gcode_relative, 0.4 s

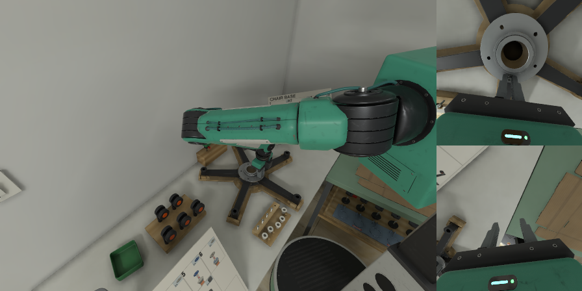R 452 -207 167, 0 0 -100, -45 -89 0, 47. L 427 246 76, 1 0 -100, 52 -86 0, 10. Base. Camera -168 610 852, 74 -19 -65, -30 -95 -5

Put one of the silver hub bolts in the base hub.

T2 G91 G1 X-0.2 Y-0.1 Z-1.9 A0.0 B0.0 C0.0 S0.0
